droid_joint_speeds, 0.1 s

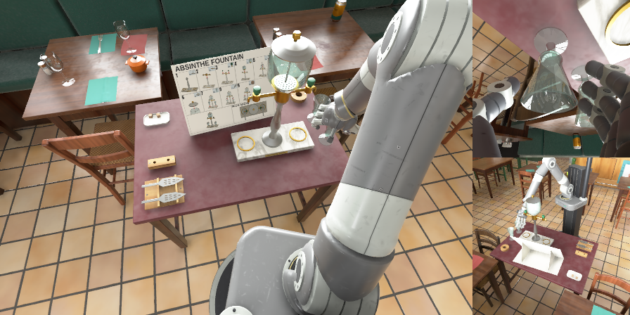R joints 3 33 -6 116 -33 5 -47, 658 -110 858, 44 -15 -88, 34 94 1, 87, tips 0 -56 176, 30 53 178, 0 54 178, -30 53 178. Torso joints 731. Base. Camera 7 169 1585, 50 10 -86, 19 -98 0

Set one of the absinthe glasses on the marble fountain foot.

[0.00, 0.00, 0.00, 0.00, 0.00, 0.00, 0.00, 0.48, 0.000, 0.012, 0.000, 0.000, -0.020, 0.000, 0.000, -0.020, 0.000, 0.000, -0.020, 0.000, 0.000, 0.000, 0.000, 0.00]
